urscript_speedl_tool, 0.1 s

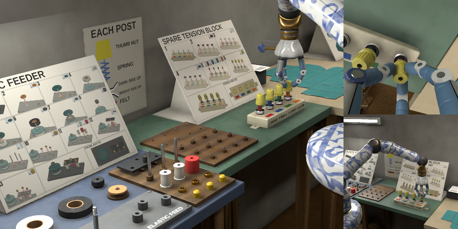R 367 492 1712, 0 100 -1, 76 0 65, 18, tips 0 -17 146, 14 7 146, -14 11 146. Base. Camera 582, -1 32 95, 100 4 0

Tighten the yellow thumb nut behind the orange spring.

speedl(in_tool([0.000, 0.000, 0.000, -0.02, -0.01, 1.88]), a=5)
rq_move(249)
set_thumb([0.000, 0.000, 0.000])
set_index([0.000, 0.000, 0.000])
set_middle([0.000, 0.000, 0.000])
set_base([0.000, 0.000, 0.00])
